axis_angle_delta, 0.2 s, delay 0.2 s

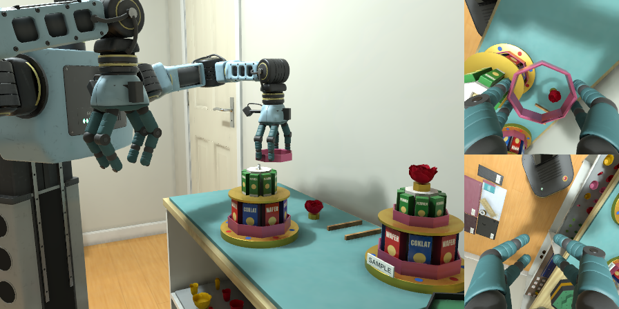R 327 -202 277, 0 0 -100, 36 93 0, 35, tips 19 -26 131, 19 25 131, -19 26 131, -19 -26 131. L 428 329 202, 1 1 -100, 17 99 1, 91, tips 18 54 131, 19 -53 131, -19 -53 131, -19 54 131. Base. Camera 724 -736 398, -36 92 -18, 93 36 -2

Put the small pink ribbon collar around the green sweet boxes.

right position: 0.0 0.0 0.0; gripper: 3.5; thumb: 0.0 0.1 0.0; index: 0.0 0.0 0.0; middle: 0.0 0.0 0.0; ring: 0.0 0.1 0.0
left position: -0.4 -10.7 2.5; rotation: -0.05 0.00 -1.00 11.4; gripper: 9.0; thumb: 0.0 -0.1 0.0; index: 0.0 0.1 0.0; middle: 0.0 0.0 0.0; ring: 0.0 -0.1 0.0
base: 0.0 0.0 0.0
